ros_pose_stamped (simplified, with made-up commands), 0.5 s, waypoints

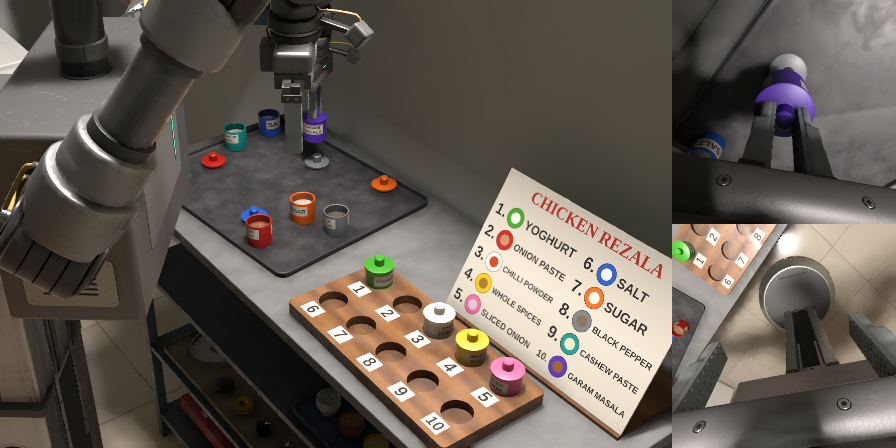R 315 24 498, 0 0 -100, 0 -100 0, 110. L 285 756 138, 0 1 -100, -31 -95 -1, 16. Base. Camera 418 -1132 1110, -4 83 -56, 100 4 0
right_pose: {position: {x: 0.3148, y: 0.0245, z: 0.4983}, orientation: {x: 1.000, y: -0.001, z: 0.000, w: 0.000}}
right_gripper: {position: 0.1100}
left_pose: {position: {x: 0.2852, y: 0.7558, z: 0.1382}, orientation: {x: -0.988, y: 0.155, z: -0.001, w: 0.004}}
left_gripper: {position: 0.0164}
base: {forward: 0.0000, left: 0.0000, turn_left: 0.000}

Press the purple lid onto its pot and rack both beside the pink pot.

right_pose: {position: {x: 0.3157, y: 0.0244, z: 0.4980}, orientation: {x: 1.000, y: -0.001, z: 0.000, w: 0.000}}
left_pose: {position: {x: 0.3545, y: 0.5551, z: 0.1526}, orientation: {x: -0.988, y: 0.155, z: 0.000, w: -0.001}}
left_gripper: {position: 0.0004}
base: {forward: 0.0001, left: 0.0000, turn_left: 0.000}
